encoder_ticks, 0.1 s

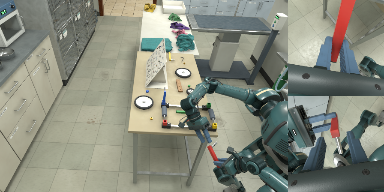R joints 97 34 -84 75 -42 86 20, 486 -67 1053, -31 67 -68, 28 -62 -74, 37. L joints 107 43 -104 118 -89 41 13, 444 21 976, 28 -61 -74, -91 -42 0, 15. Torso joints 327. Base. Camera 978 445 1882, -21 -72 -66, -97 25 4
3151,2433,1089,2897,1574,3022,2270,37,3265,2537,866,3396,1039,2514,2191,15,327,0,0,2048

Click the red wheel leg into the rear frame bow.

3145,2433,1087,2915,1569,3005,2277,37,3265,2537,866,3396,1039,2514,2190,0,327,0,0,2048
